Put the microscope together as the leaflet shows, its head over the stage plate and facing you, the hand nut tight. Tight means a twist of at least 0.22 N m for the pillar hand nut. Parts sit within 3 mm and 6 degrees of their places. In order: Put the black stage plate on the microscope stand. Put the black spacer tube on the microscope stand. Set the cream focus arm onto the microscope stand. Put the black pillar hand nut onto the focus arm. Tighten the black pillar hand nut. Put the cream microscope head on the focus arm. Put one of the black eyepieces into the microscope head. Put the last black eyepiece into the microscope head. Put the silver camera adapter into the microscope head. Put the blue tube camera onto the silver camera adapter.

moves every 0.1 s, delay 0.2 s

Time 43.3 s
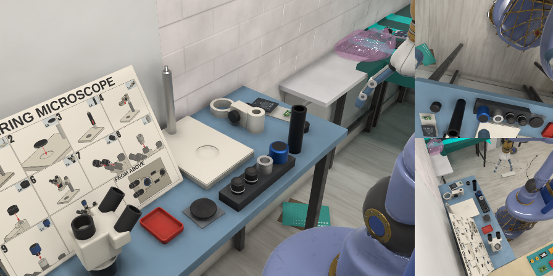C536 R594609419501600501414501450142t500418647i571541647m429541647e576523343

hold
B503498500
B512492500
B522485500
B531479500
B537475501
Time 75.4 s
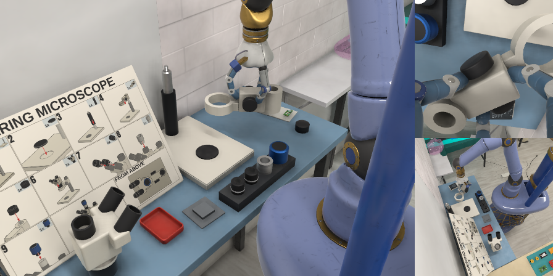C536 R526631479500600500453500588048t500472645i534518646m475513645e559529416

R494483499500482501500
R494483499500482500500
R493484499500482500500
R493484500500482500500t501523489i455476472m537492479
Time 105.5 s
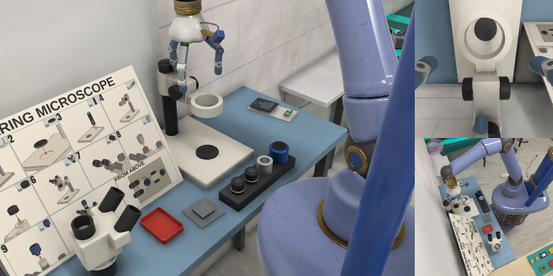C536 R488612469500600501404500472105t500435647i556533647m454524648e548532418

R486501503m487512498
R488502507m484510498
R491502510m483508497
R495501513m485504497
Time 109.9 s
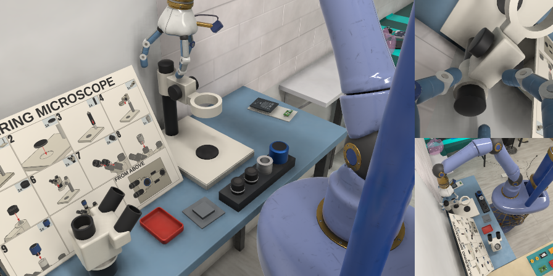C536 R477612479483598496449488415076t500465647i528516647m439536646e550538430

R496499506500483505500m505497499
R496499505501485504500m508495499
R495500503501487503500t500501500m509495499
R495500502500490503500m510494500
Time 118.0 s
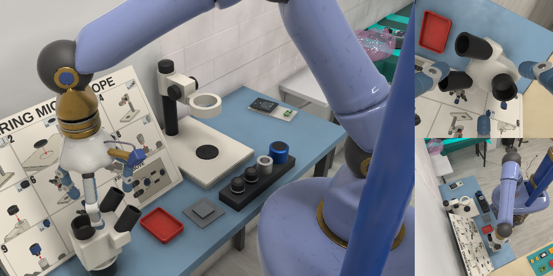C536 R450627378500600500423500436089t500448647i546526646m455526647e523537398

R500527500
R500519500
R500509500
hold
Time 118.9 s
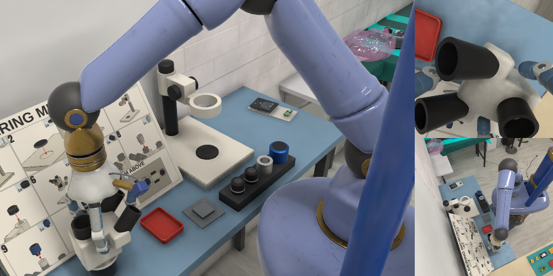C536 R450641379500600500422500437089t500448647i546526646m455526647e519541399

Rt500512500i490494500m510494500
Rt500512500i490494500m510494500
Rt500502499i496498499m504498499
Rt500510496i482491494m518490494
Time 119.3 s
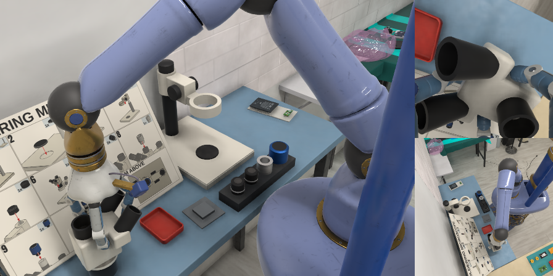C536 R450641379500600500422500437063t500463647i536520647m465520647e519541399

Rt500522491i467482485m533482484
Rt500530485i457477475m543477474
Rt500528487m542479476
hold
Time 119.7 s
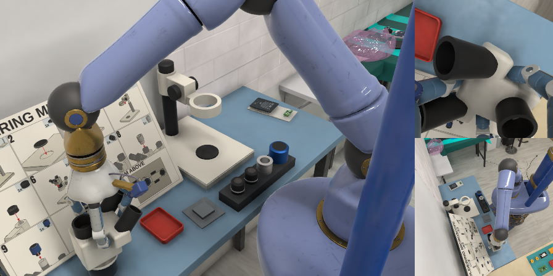C536 R450641379500600500422500437056t500468645i534518646m466517646e519541399

Rm542480476
Ri458479476
Rm542481476
hold
R501493501
R502484502500501500500
R505472507500504500500t500525488i457481475
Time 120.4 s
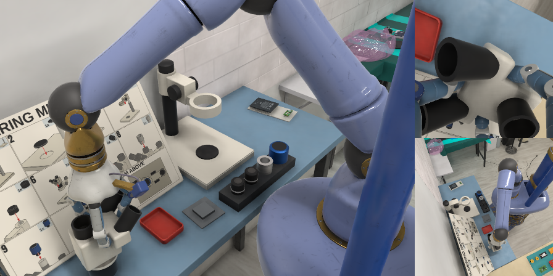C536 R450641379500600500422500437054t500470644i534516646m467516646e519541399

R510463515500510500500
R514458522500514500500
R517461525500516500500i456481475m543481476
R518466526500518500500
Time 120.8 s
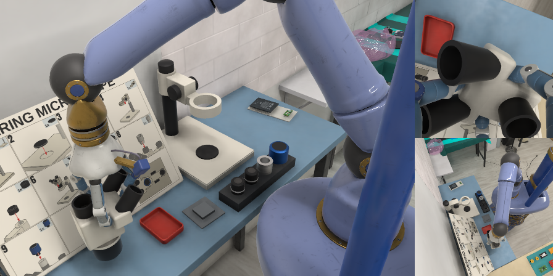C536 R454627385500600500415500448053t500471644i534517646m467517646e528535399

R518469527500518500500
R519470528500518500500
R520472530500518500500t500523489i456481475m544482475
R520473530500517500500
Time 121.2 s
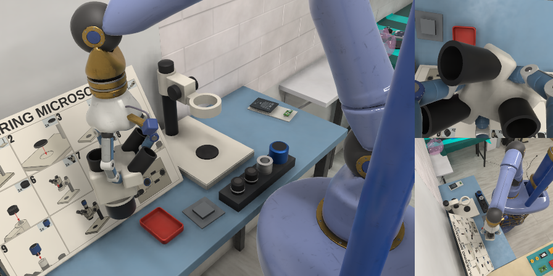C536 R461616395500600500405500470053t500472644i534517646m467517646e537530398

R520474530500517500500
R521475530500517500500
R522476531500518500500
R522477532501518500500
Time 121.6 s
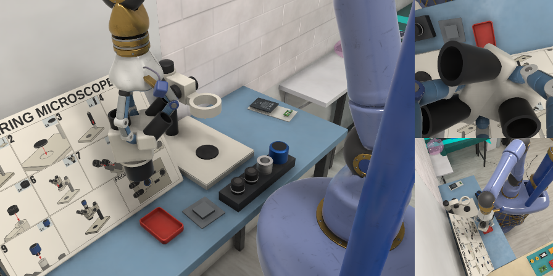C536 R469605409500600499400500496053t500472644i534517646m467517646e547526396

R522478533501517500500t500522490i455482474
R522479533500517500500
R522479533500517500500
R523481533500517500500
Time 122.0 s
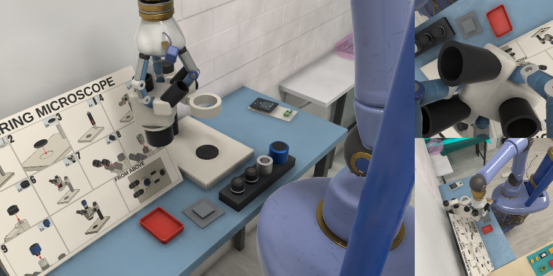C536 R479596423500600500403500523053t500472644i534517646m467517646e554524395

R523483534500518500500m545482474
R524485535500518499500
R524488536501517499500t500521491i455482473
R524494534501516500500
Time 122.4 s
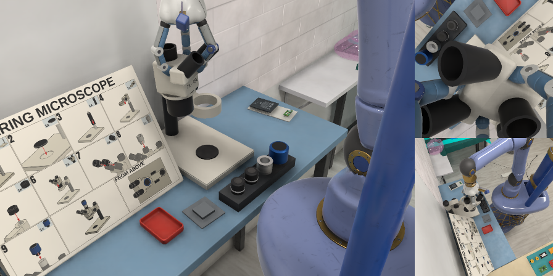C536 R490588441500600498414501552053t500472644i534517646m467517646e557524396

R523501532500513500500
R517508524500509500500
R509513514501505500500
R504511505
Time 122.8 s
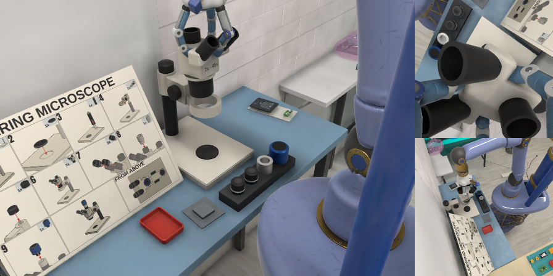C536 R500590455500600498426502568053t500472644i534517646m467517646e558524399

Rt500520492i454482473m546483473
R501498499
hold
hold
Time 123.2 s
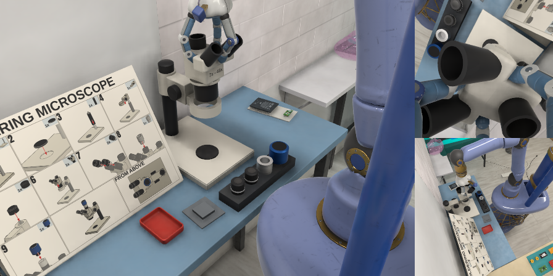C536 R501594456501600498427502569053t500472644i534517646m467517646e557524400

R500502499503501503500i455483474m546483474
R500507498504501505500
R501508498503500503500
R500508500
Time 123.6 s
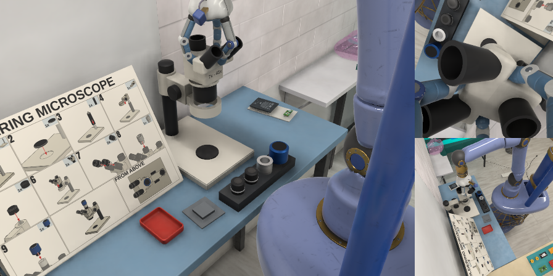C536 R500595456498600501428498569053t500472644i534517646m467517646e558524398

R500504500t500519492i454483473
hold
hold
hold
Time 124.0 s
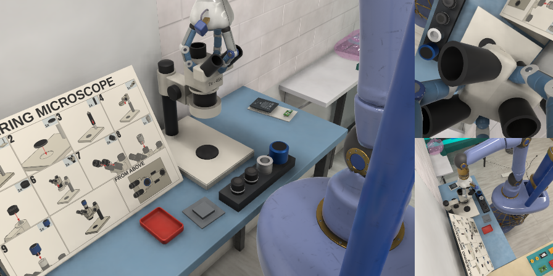C536 R500599456497600502428496569053t500472644i534517646m467517646e559524397

R501504500t500518493m547484473
R501512501
R501514501
R501512501
R501509500
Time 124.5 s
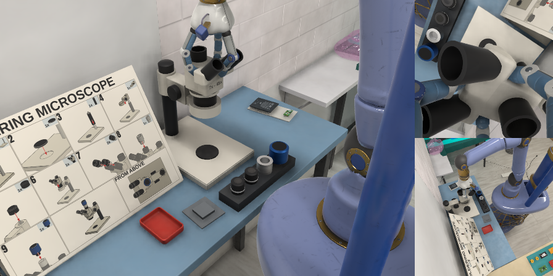C536 R501602456497600502428497569053t500471644i534517646m467517646e559524398

R501506500
Rt500517493i454484474
hold
hold
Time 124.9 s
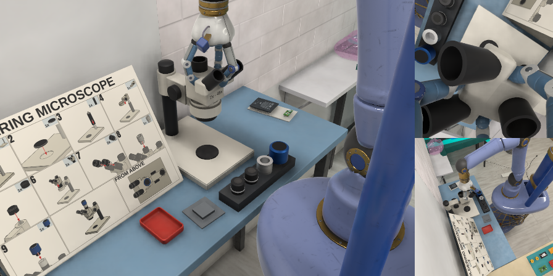C536 R501608456497600502428497569053t500471644i534517646m467517646e558524399

R500500500t500513495i463484482m538484481
Rt500504499i486496497m514496497
Rt500500499i500501500m500501500
Rt500500499i501502500m499501500
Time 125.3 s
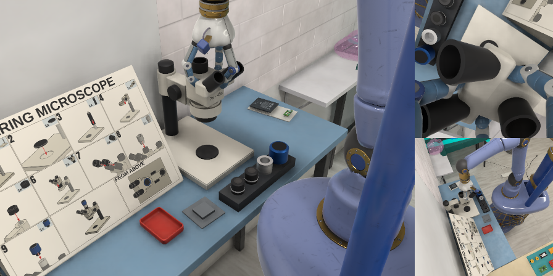C536 R501608456497600502428496569054t500470644i534516646m467516646e558524399

Rt500499500m499502500
Rt500499500i501502500m499502500
Rt500493501i503504500m496504500
Rt500484501i509508500m490508500
Rt500483501i510509500
R500500500t500489501i506505500m495504500
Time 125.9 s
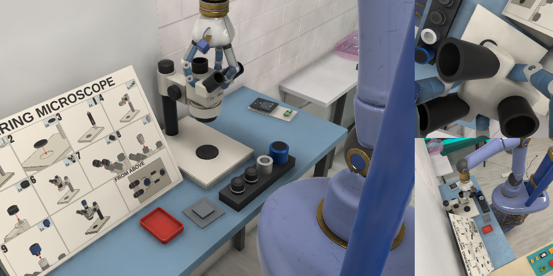C536 R501608456496600503428496569066t500464645i538520646m462520646e558524398

Ri500501500
hold
R500498500
R500492500
R500484500
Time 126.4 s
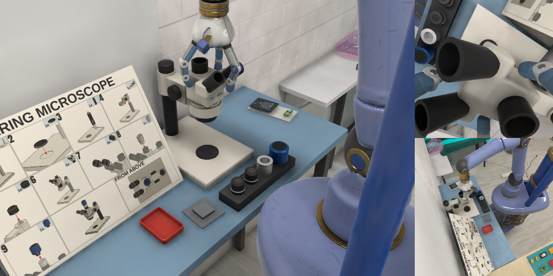C536 R501608456496600503428496569086t500449646i545526646m456525646e558524398

R500474500
R500469500
R500473500
R500482501
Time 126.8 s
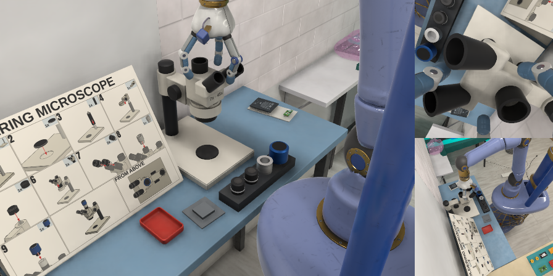C536 R501599456496600503428495569086t500449646i544526646m456525646e559524397

R500491501
R500497500
hold
hold
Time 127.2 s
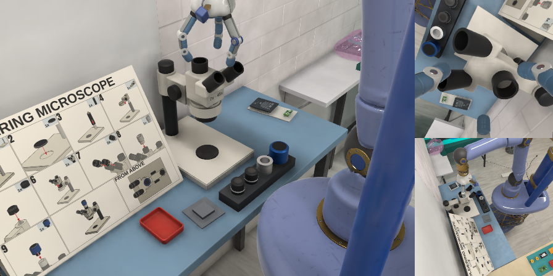C536 R501593456496600503428495569086t500449646i544526646m456525646e560524396

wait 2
B499503500
B496510500
B492517500
B489523500
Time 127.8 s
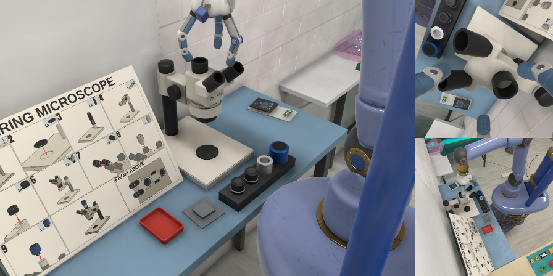C536 R500593455496600502428496569086t500449646i544526646m456525646e558524395

B487529501
B485533501
B484536500
B483538500
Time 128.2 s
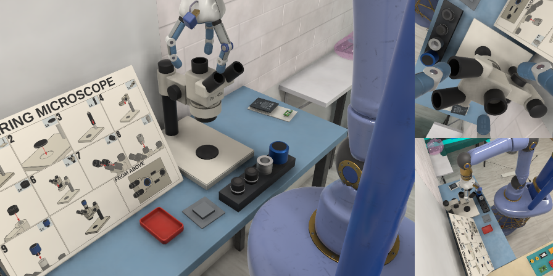C536 R494593447496600503428496569086t500449646i544526646m456525646e553524387

B483538501
B484536501
B485534500
B486530500
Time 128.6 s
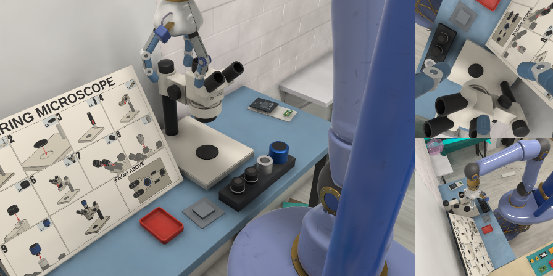C536 R484593432497600503427496569086t500449646i544526646m456525646e543524372

B489525501
B491519501
B494512500
hold
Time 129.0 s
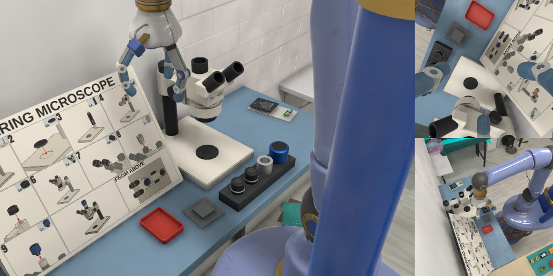C536 R475593420496600503427496569086t500449646i544526646m456525646e534524361

hold
hold
hold
R508505495500499500500t500503500i498498500m503499500
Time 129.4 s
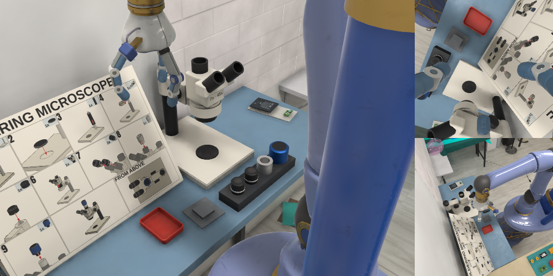C536 R473593417496600503427496569086t500449646i544526646m456525646e532524358

R517512491500497500500t500509500i493496500m508496500
R527522493501493500500t500512500i490494500m511494500
R533532498501490500500t500512500i490494500m510494500
R535538502500488500500t500511500i490494500m510494500
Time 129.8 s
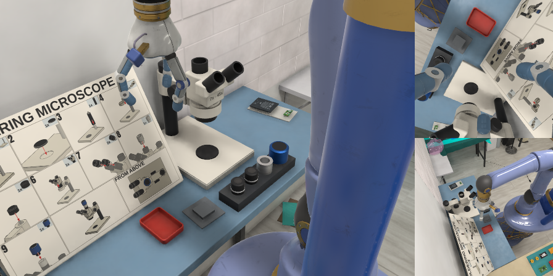C536 R478597415496600503425495566076t500455646i540523646m460523646e536523353

R535539505500487500500t500504499i494497499m506497499
R534539508501487499500t500515495i480489493m520489493
R533539509501487499500t500502500i497499500m502499500
R532540510501487500500t500508499i491495498m509495498
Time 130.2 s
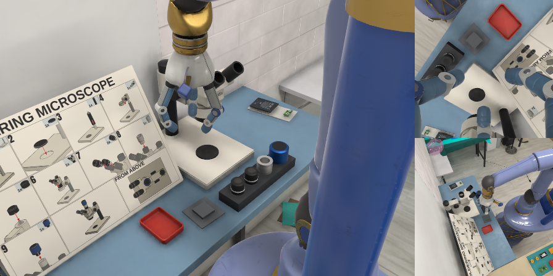C536 R492611416496600502415495553053t500466646i530517646m470517646e538522351

R532541511501488500500t500494502i507504503m493504503
R530542510502488499500t500496502
R526540508502489499500i506503502
R517533505501492499500
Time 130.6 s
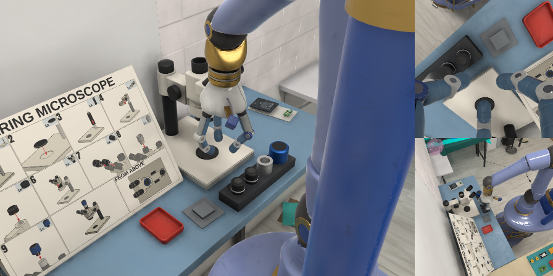C536 R506630421495600502406495535035t500473645i522513644m479513644e537523357

R509523503
R503512501501499500500
hold
R500500500
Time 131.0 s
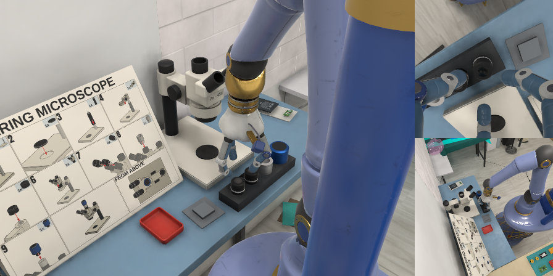C536 R514645423496600503403496523047t500468647i527516646m473516646e535525366

hold
R500501500
R500506499
R499513499
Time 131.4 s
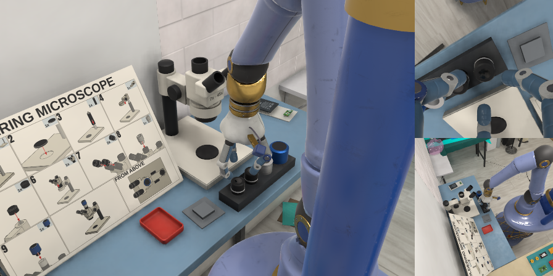C536 R515646423496600504403495523047t500468647i527516646m473516646e535525367

R499519499
R500522498500499499500
R500519498
R500513499500500500500
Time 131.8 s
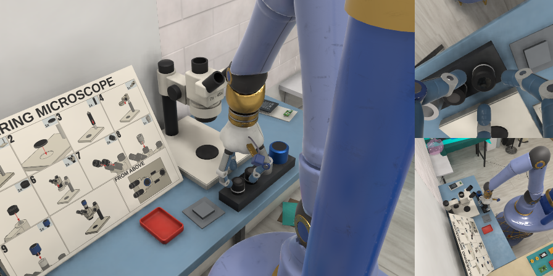C536 R514652423496600503403495523047t500468647i527516646m473516646e533526371

R500506500
hold
hold
hold
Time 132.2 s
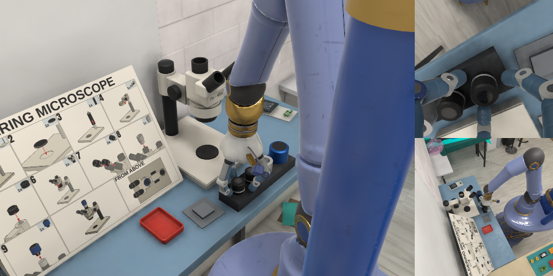C536 R514657423497600503403496522047t500468647i527516646m473516646e531528376

Rt500506499i496497500m504497500
Rt500511499i491495500m509495500
Rt500505499i495497499m505497499
Rt500514495i482490492m518490492
Rt500502500i497499500m502499500
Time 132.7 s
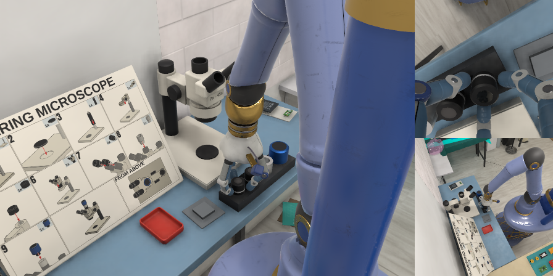C536 R514657423497600503403496522033t500477646i521512646m479512646e531528376

Rt500501500i498499500m501499500
Rt500513494i482490491m517490491
Rt500525486i468481477m531482478
R500495500t500527484i467481474m533481475
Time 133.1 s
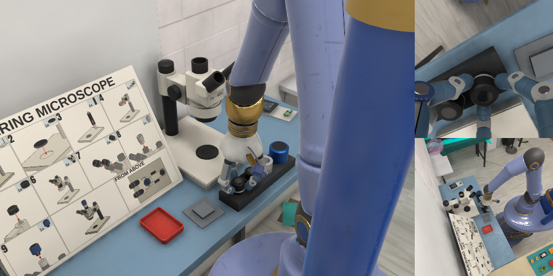C536 R514657423497600503403496522027t500479645i519511646m481511645e531528376

R500486500t500525485i469482476m532483477
R501474500501500501500t500524487i470483478m531484479
R503463500503500504500m530484479
R507457500506500507500
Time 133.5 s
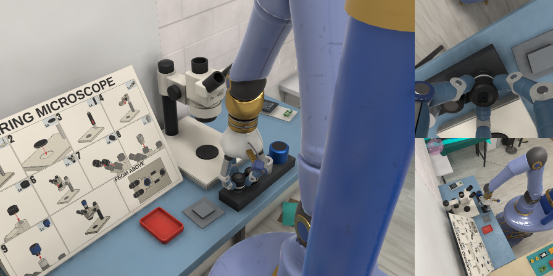C536 R514651423496600504403495522025t500480645i518510645m482510645e534526370

R512454500509500510500t500523487
R514453502510500512500
R515454504511500512500
R515454507511500512500
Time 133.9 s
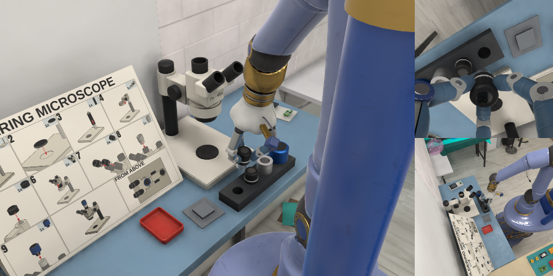C536 R518633423484598515404481521025t500480645i518510645m482510645e540523354

R515455509511499512500
R513455513511499512500
R512455515511500512500
R509457518511501512500
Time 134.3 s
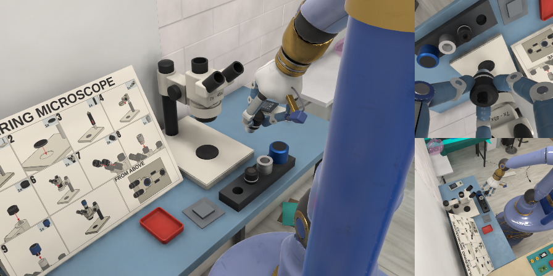C536 R524613427466589530410460515025t500480645i518510645m482510645e547523335

R507457521512501512500
R503463523511500510500
R498471525509500509500
R494484523507500507500
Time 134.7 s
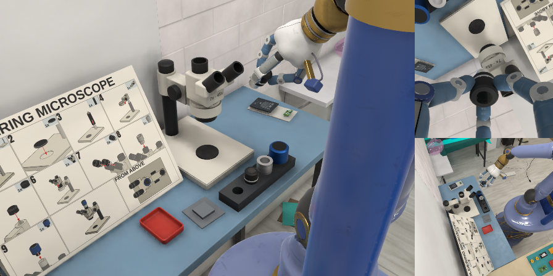C536 R527593435451575545418443508025t500480645i518510645m482510645e551524329

R492498517
R493504510m531484478
hold
R499500500501500501500
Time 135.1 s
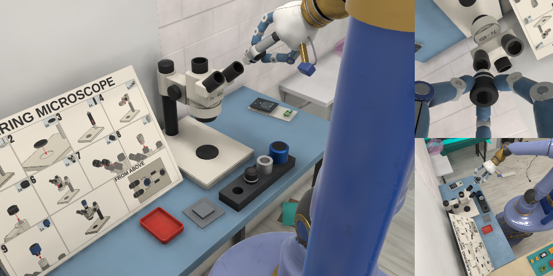C536 R524588444446568550423436503025t500480645i518510645m482510645e551523335

hold
R500500500
hold
hold
hold
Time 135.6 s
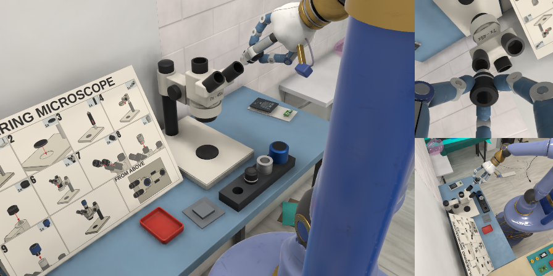C536 R524588444445567550423436502025t500480645i518510645m482510645e551523335

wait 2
R497506502500501499500
R495511505499501498500
R493512507
R492512508
R493511507m531485479
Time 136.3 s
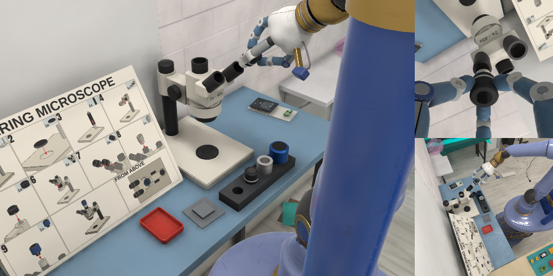C536 R523590445447568550423437503025t500480645i518510645m482510645e550523337

R493510507
R494508505
R496506504
hold
